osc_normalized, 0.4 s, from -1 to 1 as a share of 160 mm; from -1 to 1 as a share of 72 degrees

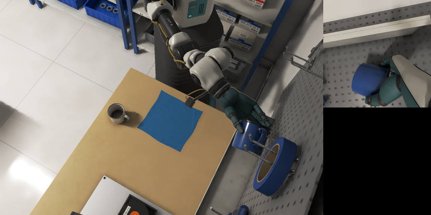R 765 -113 737, 94 -2 34, 25 71 -65, 74, tips 15 3 125, 21 92 126, 3 92 126, -12 92 121, -27 90 109. Camera 962 -423 1543, -39 11 -92, 28 96 0

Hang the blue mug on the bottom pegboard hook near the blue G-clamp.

[-0.003, 0.002, -0.001, 0.000, 0.000, 0.000, -0.59, 0.000, -0.228, 0.024, 0.002, 0.142, 0.000, -0.001, 0.077, 0.002, -0.001, 0.049, 0.000, 0.000, 0.012, -0.005]
